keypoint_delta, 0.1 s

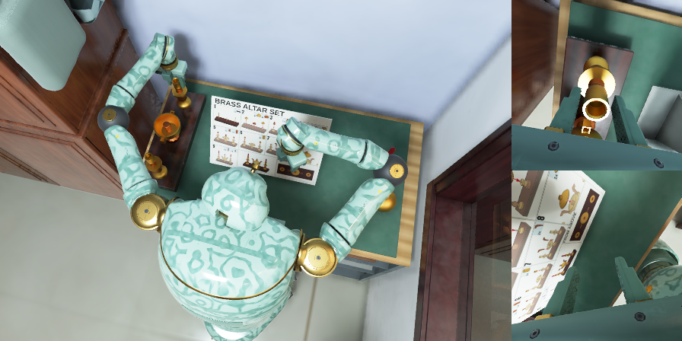R 84 1178 466, 1 100 0, 43 0 -90, 47. L -324 1247 813, 0 100 0, 97 -1 -25, 40. Base. Camera 1444, -2 94 35, 100 2 0

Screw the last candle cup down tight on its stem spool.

R500500500 L500500499500500530499499473 B500500500
